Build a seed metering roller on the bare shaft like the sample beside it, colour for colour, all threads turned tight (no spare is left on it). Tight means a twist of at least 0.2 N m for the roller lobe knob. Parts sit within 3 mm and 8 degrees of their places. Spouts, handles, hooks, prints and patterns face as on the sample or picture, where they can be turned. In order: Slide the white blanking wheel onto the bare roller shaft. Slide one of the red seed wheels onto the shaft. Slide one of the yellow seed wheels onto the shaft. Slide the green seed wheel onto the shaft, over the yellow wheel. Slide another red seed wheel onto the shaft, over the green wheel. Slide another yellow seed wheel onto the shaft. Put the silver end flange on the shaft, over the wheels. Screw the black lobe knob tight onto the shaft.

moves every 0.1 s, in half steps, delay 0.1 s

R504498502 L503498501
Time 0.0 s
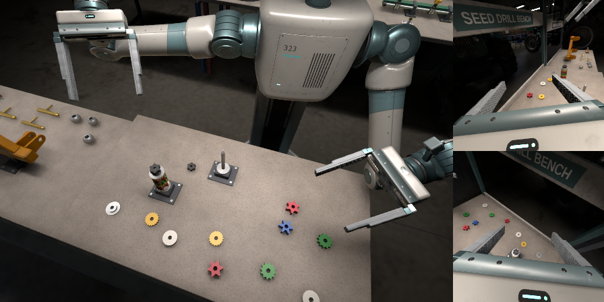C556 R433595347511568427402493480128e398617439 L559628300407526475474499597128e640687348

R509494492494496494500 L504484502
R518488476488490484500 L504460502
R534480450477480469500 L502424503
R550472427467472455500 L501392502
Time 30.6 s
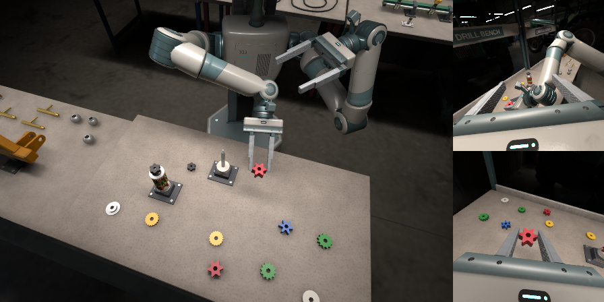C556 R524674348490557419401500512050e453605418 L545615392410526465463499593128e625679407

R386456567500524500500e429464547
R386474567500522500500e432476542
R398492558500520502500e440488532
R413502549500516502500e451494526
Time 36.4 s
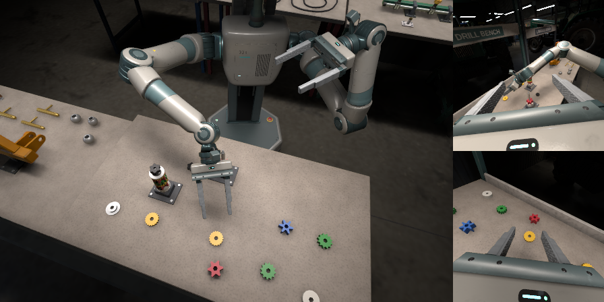C556 R492695307516563424402500479071e424629418 L545615392410526464463499593128e625678407

R491556459500480498500
R492538475500486500500
R495522489
hold
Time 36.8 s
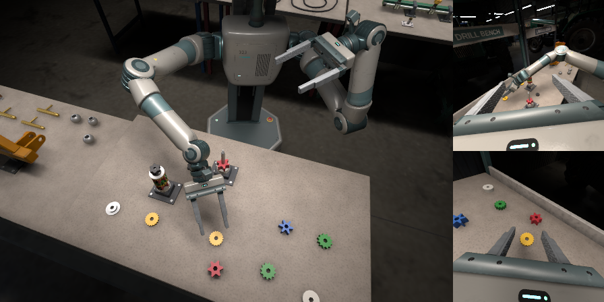C556 R491702302522564426404500471071e424634416 L545615392410526464463499593128e625678407

hold
hold
hold
R505512495
R507528486
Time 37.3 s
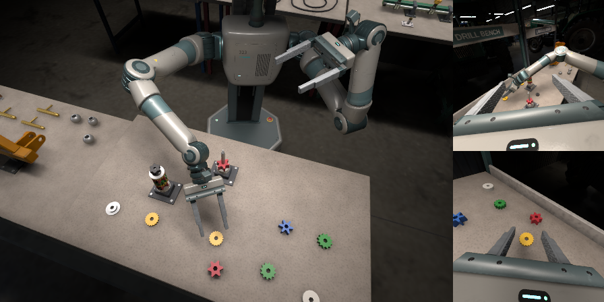C556 R491703302522564426404500471071e424635415 L545615392410526464463499593128e625678407

R508544482
R506548482
R506546488
R505540495500498500500e513530487
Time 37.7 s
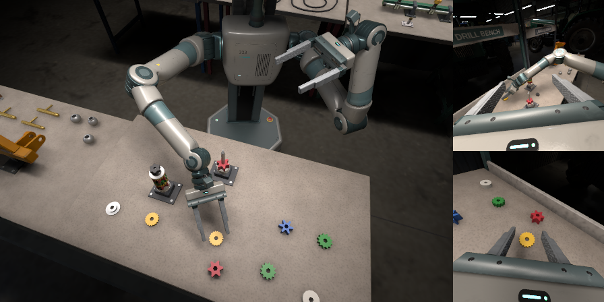C556 R492710299522564426404500471071e427641412 L545615392410526464463499593128e625678407

R502534500e512522489
R500526502
R501516504
hold
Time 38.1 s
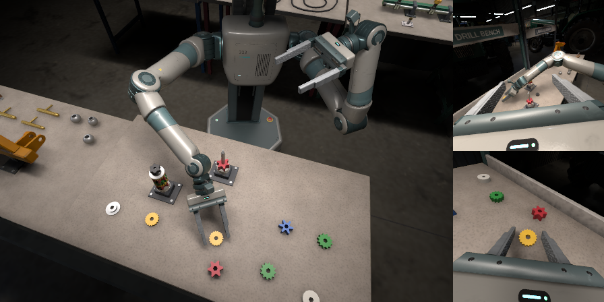C556 R492716298523564427405500470071e428643411 L545615392410526464463499593128e625678407

hold
R500496502500500500474
R500498502
hold
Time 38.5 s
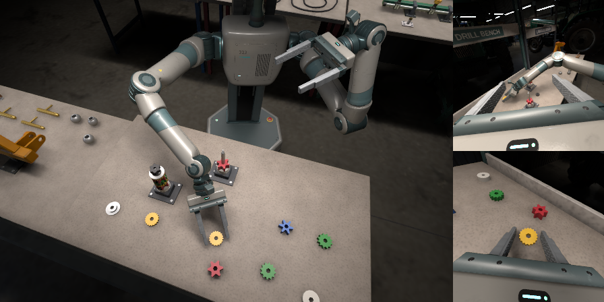C556 R492716298523564427405500470050e428644411 L545615392410526464463499593128e625678407

hold
R500498502500500500495
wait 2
R498476502
R499452504500502500500
R500420516500506498500e497452513
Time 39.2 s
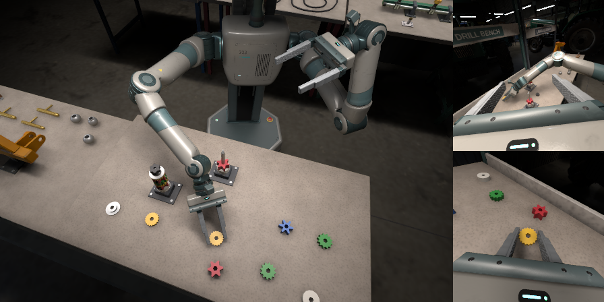C556 R492712298522564426404500471050e428642412 L545615392410526464463499593128e625678407

R504402536500508500500
R506398560500510500500
R509404582500510500500
R507412595500510500500e468438540
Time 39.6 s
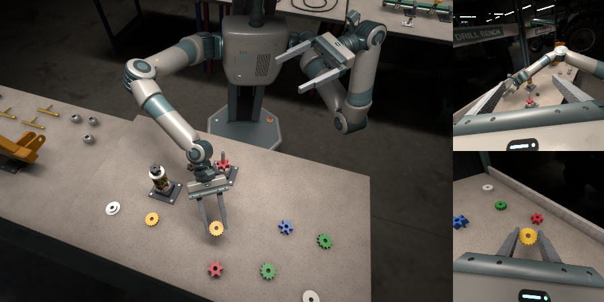C556 R493696308518563425403500476050e424631417 L545615392410526465463499593128e625678407

R507416601502510500500e473436541
R507416603502512500500e477436542
R509418603502512500500e481440541
R509418603500512502500e485440542
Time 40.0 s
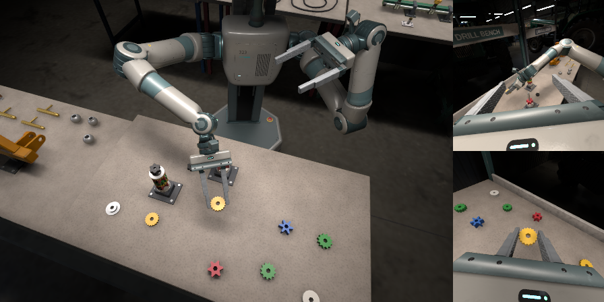C556 R494683323514564424402501482050e419620425 L545615392410526465463499593128e625679407

R510420604500510502500e489440542
R509430611502512502500e491444541
R510442615502512500500e493448541
R508462617502512500500e496456536
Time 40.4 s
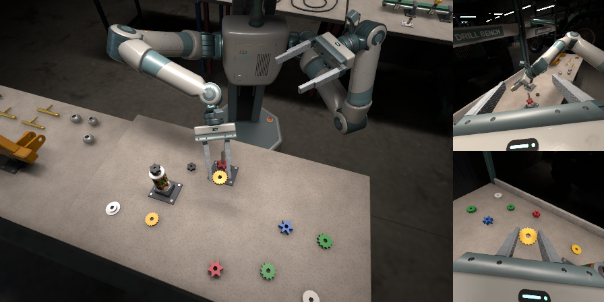C556 R496671341509564423401500488050e416611432 L545615392410526465463499593128e625679407

R510476615500510500500e498462529
R509492601500510500500e503470520
R507502585
R506506562502506502500
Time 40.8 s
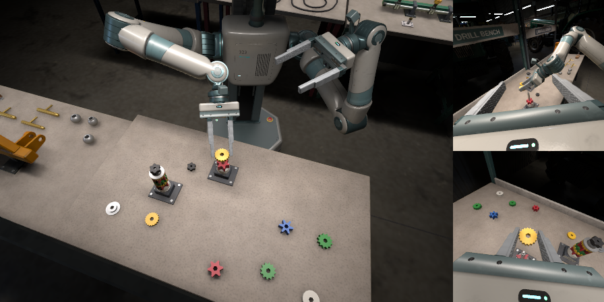C556 R497669358505563423400501494050e416605437 L545615392410526465463499593128e625679407

R504506544
R504502526
hold
hold
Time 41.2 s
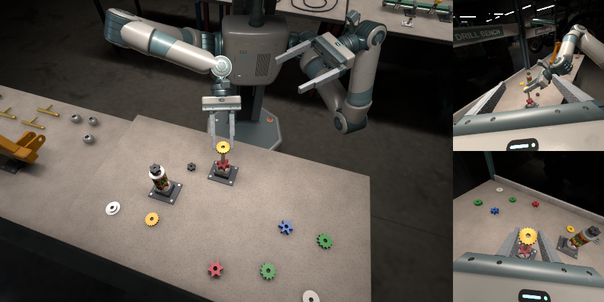C556 R498670364503564423400500495050e417604437 L545615392410526464463499593128e625679407

hold
R498508502
R498520502
R497528503
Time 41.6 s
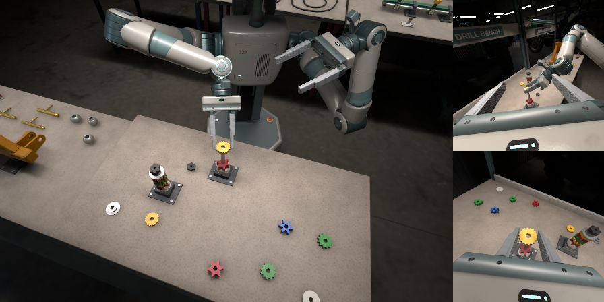C556 R498671364503564423400500495050e416604437 L545615392410526464463499593128e625679407

R498528502
R498528502e499514488
R501528504e501514487
R500528502e503514487
